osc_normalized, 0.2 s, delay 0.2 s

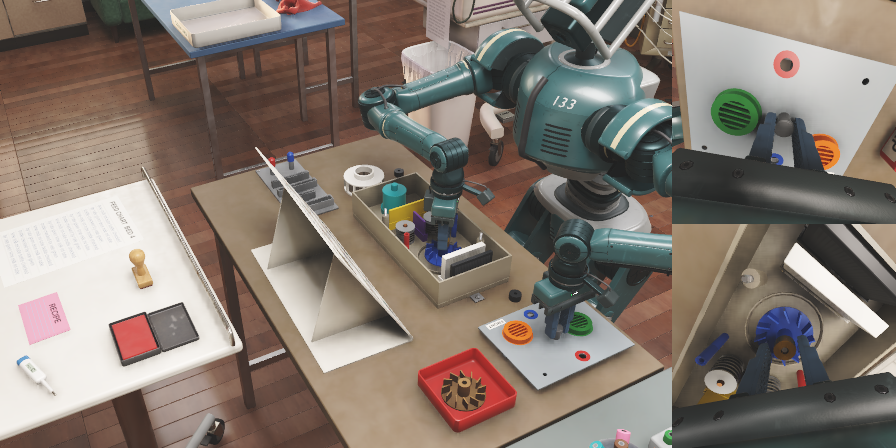R 348 5 70, 0 0 -100, 64 77 0, 33. L 288 312 40, 0 0 -100, 100 1 0, 21. Base. Camera 1047 1027 1008, -32 -74 -59, -90 43 -4

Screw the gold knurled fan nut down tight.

[0.000, 0.000, 0.000, -0.001, 0.001, 0.712, 0.45, 0.000, 0.000, 0.000, 0.000, 0.000, 0.000, 1.00, 0.000, 0.000, 0.000]
